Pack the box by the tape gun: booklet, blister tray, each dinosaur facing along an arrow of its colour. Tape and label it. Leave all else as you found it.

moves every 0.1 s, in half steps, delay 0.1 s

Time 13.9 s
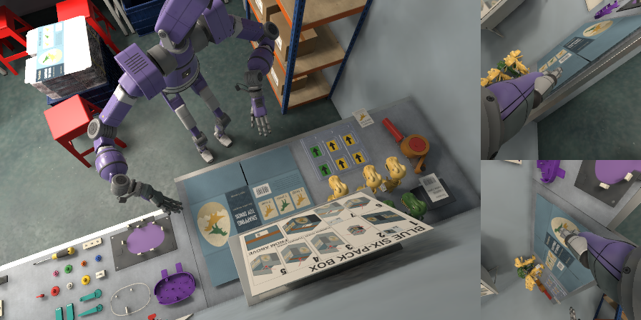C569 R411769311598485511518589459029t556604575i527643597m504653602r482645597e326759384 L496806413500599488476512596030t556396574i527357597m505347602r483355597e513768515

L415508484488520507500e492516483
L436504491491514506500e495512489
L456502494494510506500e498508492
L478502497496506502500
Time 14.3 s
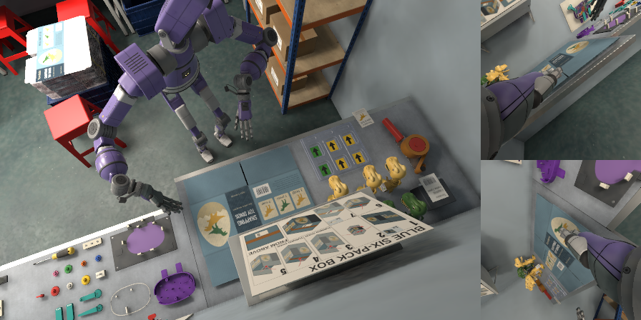C569 R411769311598485511518589459029t556604575i527643597m504653602r482645597e326759384 L478808410494598481489518598030t556396574i527357597m505347602r483355597e512772511

hold
hold
hold
R497504493 L501512496
R497508486 L501528491
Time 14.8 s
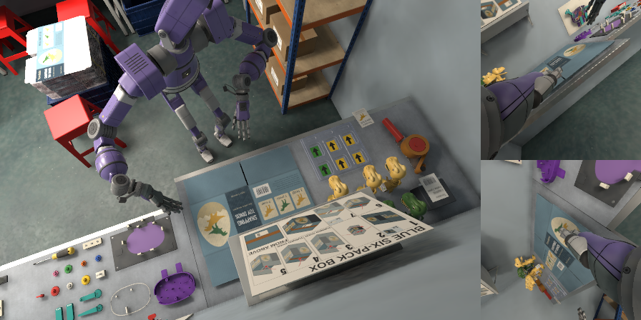C569 R411769311598485511518589459029t556604575i527643597m504653602r482645597e326759384 L476808410493598480490519598030t556396574i527357597m505347602r483355597e512772510

R496512478 L500546486
R494512472500502500500 L502556479
R494514469 L501560477
R495516468 L500562478
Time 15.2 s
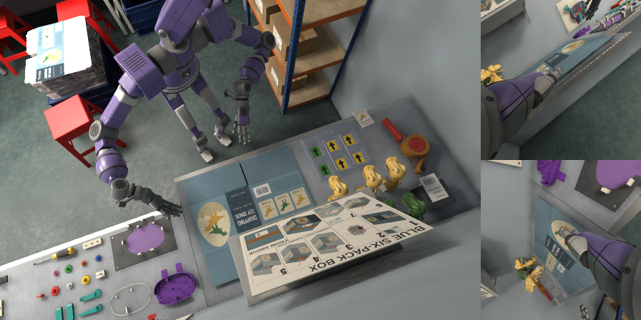C569 R410771306598485510518589459029t556604575i527643597m504653602r482645597e328759382 L477817406493598480490519598030t556396574i527357597m505347602r483355597e509776509

R495518468 L503554478500502500500
R494516469 L504544476
R494516469 L507528476500500500500
R494516469499502502500 L508514477
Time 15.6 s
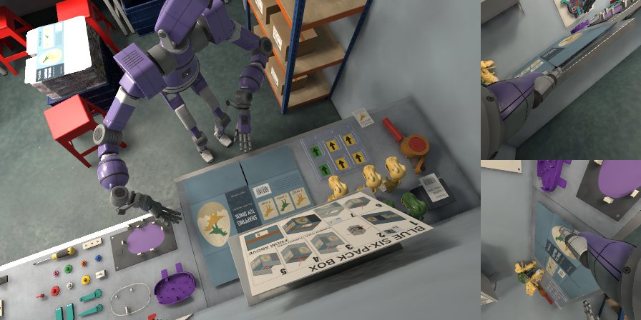C569 R409775299598485510518589459029t556604575i527643597m504653602r482645597e333760377 L477829401493598480491519598030t556396574i527357597m505347602r483355597e505781505

R496516471 L508504477
R497516472502502501500 L507500478
R497510479 L506498480
R496506488 L507496483e508494481
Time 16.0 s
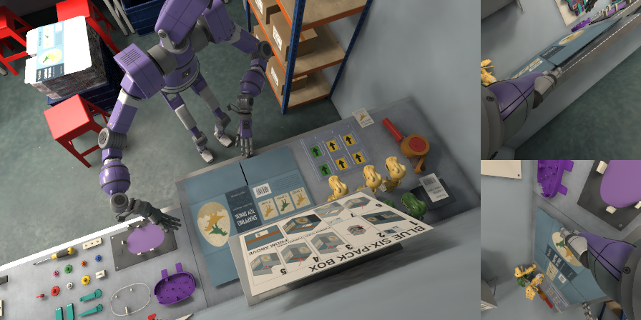C569 R408778293599486510517589459029t556604575i527643597m504653602r482645597e339761373 L479831396493598481491519598030t556396574i527357597m505347602r483355597e505782500

L507494483m500499499
L506492480
L506494473
L507494464m500500499
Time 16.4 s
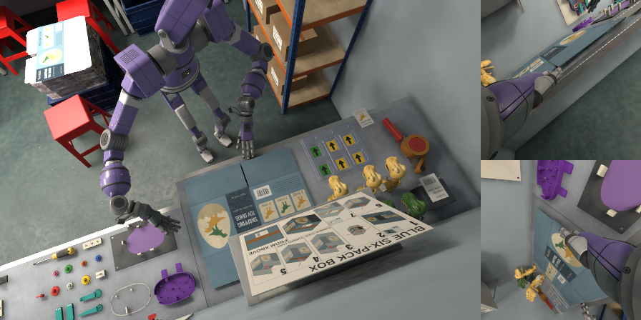C569 R407779291599486509517590459029t556604575i527643597m504653602r482645597e341761372 L480830392493598481491519598029t556396574i527357597m504347603r483355597e506781496

L511498459
L510500456
L509500458m500497497
L508498460m500498497
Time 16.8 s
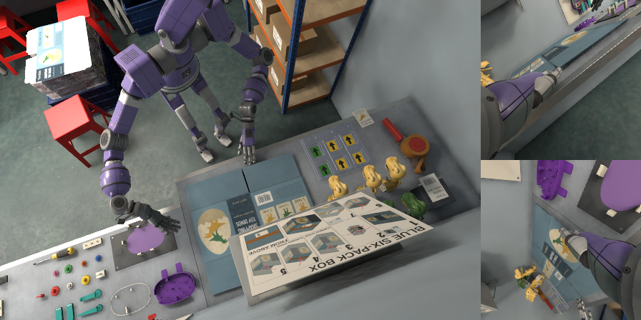C569 R407779291599486509517590459029t556604575i527643597m504653602r482645597e340761372 L482829384493598481491519598028t556396574i527357597m504349604r483355597e506782489

L508498467m500498497
L509498472m500497497
L508498477m499496496
L509500479500500500500
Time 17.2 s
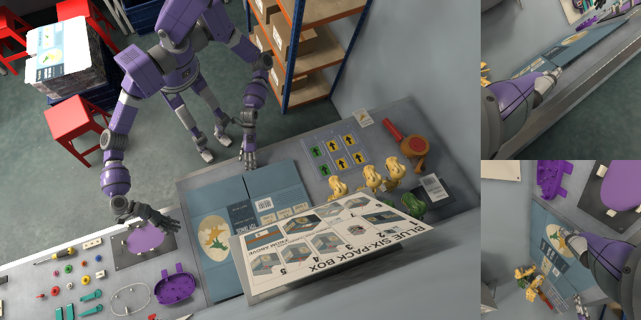C569 R407779291599486509517590459029t556604575i527643597m504653602r482645597e340761372 L484829376493598481491519598029t556396574i527357597m505348603r483355597e505781482

L507500486
L504498491m498498497
Lm496497496
hold
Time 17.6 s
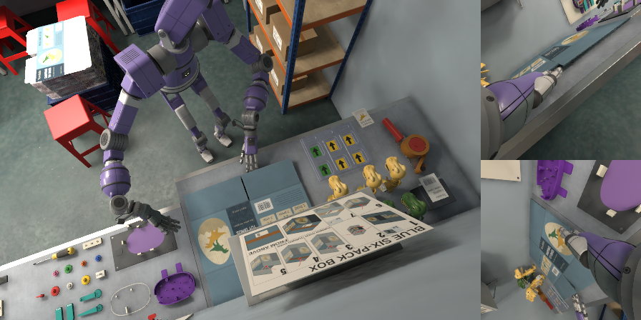C569 R407779291599486509517590459029t556604575i527643597m504653602r482645597e340761372 L485829373493598481492519598029t556396574i527357597m507348603r483355598e505781479

Lm495497496
Lm495496496
Lm495495495
Lm495496495
R501502498 Lm495497496
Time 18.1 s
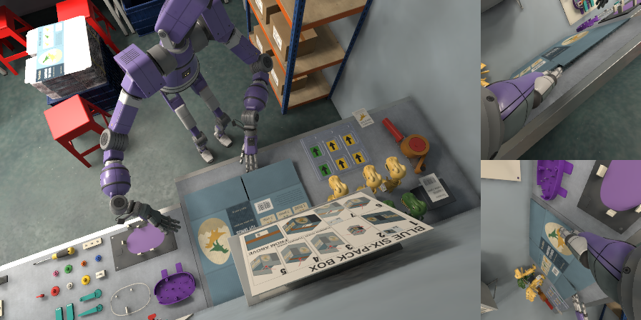C569 R407779291599486509517590459029t556604575i527643597m504653602r482645597e340761372 L484829373493598480492519598029t556396574i527357597m506347603r482356598e505781479

R501502496
Lm497497495
R500500500 Lm498497496
Lm499497496
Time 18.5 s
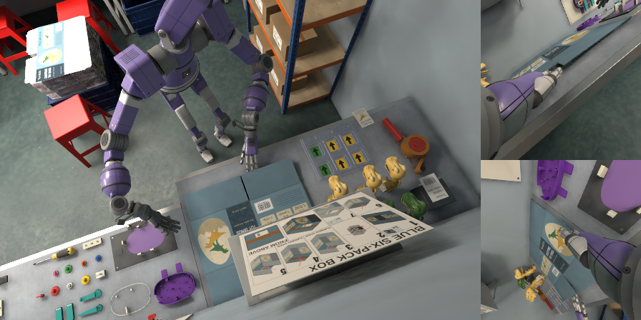C569 R407779291599486509517590459029t556604575i527643597m504653602r482645597e341761371 L485829373493598481492519598030t556396574i527357597m502346601r482355597e505781479

Lm500498497
hold
R500504500 L502500497m500499498
R500510500 L503500492m501499498
R500518500 L504500486m501498498
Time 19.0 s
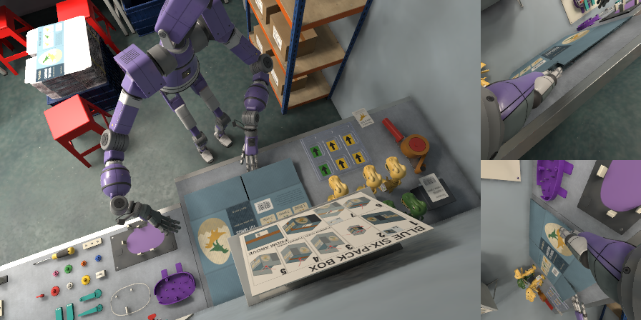C569 R407780291599486509517590459029t556604575i527643597m504653602r482645597e341761372 L485829373493598481491519598030t556396574i527357597m503347601r483355597e505781479

R500528500 L506500480m501497497
R500536500 L508500474
R503538499 L510500471m500498499
R503538499 L510502471
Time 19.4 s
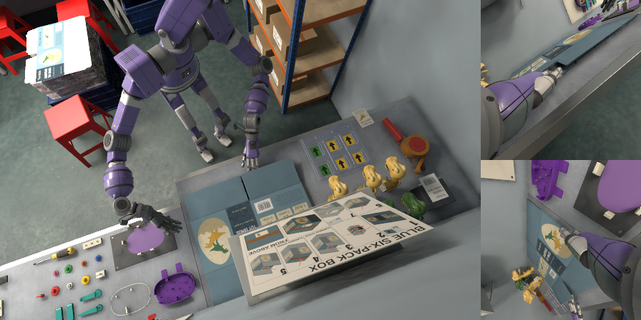C569 R407786291599486509517590459029t556604575i527643597m504653602r482645597e343763372 L487830368493598481491519598030t556396574i527357597m504345600r483355597e505780475

R504536501498502499500 L508504474503502499500m499500500
R506530502 L506508480504502501500r499501501
R508524503 L503516488506500502500
R509518504 L503522492509500501500
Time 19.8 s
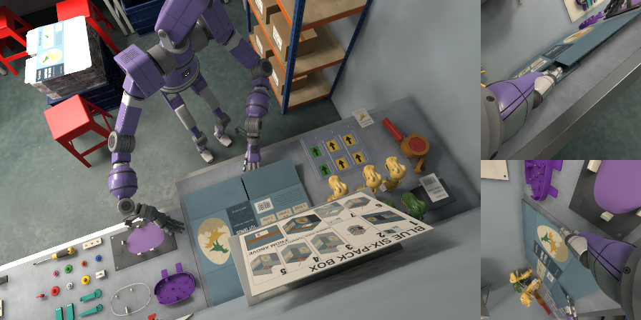C569 R409793291599485508517589458029t556604575i527643597m504653602r482645597e346767372 L488831364492598482492518598030t556396574i527357597m504345600r483354596e504779470

R512514503 L503522495510500499500
R515514503 L502524497512500501500
R518510502 L501524498m499503504r499503504
R519506503
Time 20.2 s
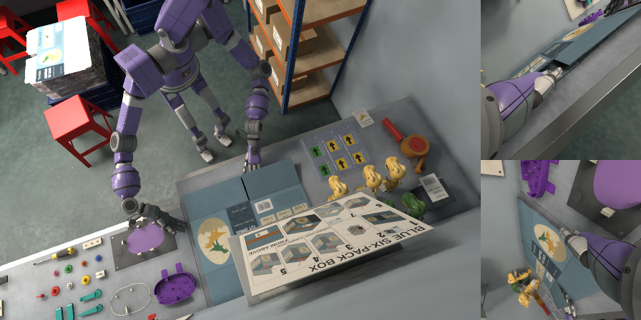C569 R411796293599485508517589458029t556604575i527643597m504653602r482645597e347768373 L488832362493598482492517598033t556396574i527355595m505342596r483352593e503779468

R521504504 L502520501m499506507
R521502504 Li500502503m499507508r499506507
R519500503 Li500503503m499507509r499506508
R516500501m500499501r500499501 Li500503504m499506508r499507508
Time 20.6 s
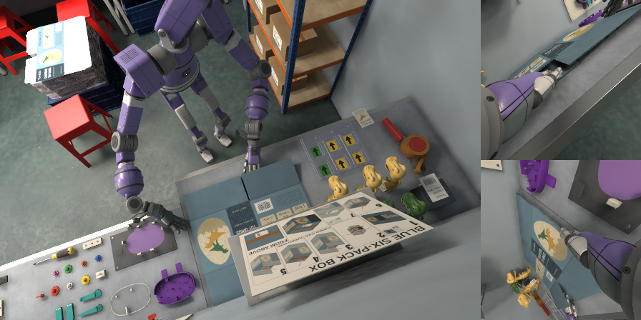C569 R415796294599486508517589458030t556604575i527643597m504654601r482645597e348770374 L489833362493598481492519598033t556396574i527355595m505342596r483352593e503779468

R516496501m500499502 Li500502503m499507509r499507509
R513490502r500499502 Li499503503m499510511r499509509
R513480502 Li500501501r499509510
R513468499503500495500m499496505r500498503 Li500502502m499510511
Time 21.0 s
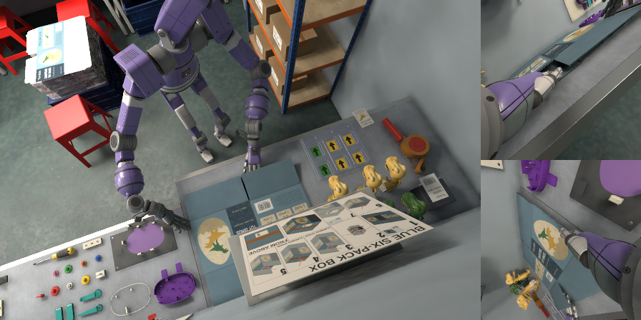C569 R417795295599487508515589458031t556604575i527643597m505657598r482648594e347770374 L489832362494598480492519598031t556396574i527356597m504344598r482353595e503779468

R512456496507504493500r501496505 Li500502502m499510510r499508509
R515446496509510489500m499495507r501495507e480486501 Lm499510511r499509509
R518438495512514486500m499494508r501494508e476484503 Lm499511511r499508509
R522432496513516484500r502492509 L499524504r500508509
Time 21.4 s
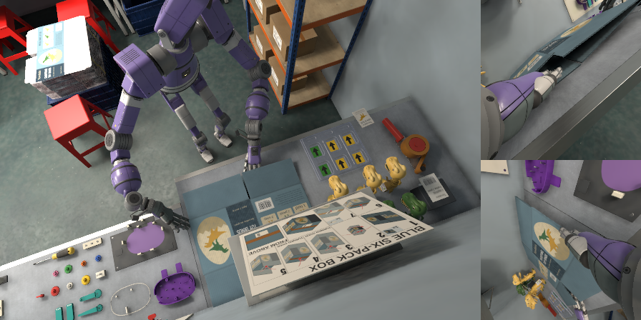C569 R418786294599485501514591461032t556604575i527643597m504658597r481650592e343766374 L489832362494598480492519598030t556396574i527357598m504345600r482354596e503779468

R527428496514518483500r502492510 L501524503i500501501m500511511r500508509
R531426497511518481500m499494507r502492510 L501524498r501508508
R537430498508516481500m499493507r501491511 L503524495i500499499m501511511r501508508
R544434503505514482500r501489513 L504524491m501510510r501508507
